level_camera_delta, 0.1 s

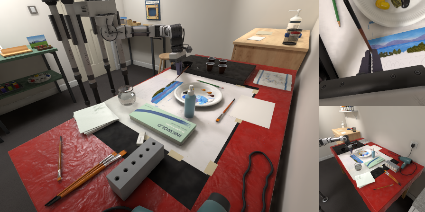R 104 353 863, 11 99 -10, -58 -2 -81, 5. Base. Camera 417, -2 56 83, 100 4 0

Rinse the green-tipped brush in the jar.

R493492505500500500495 B500500500
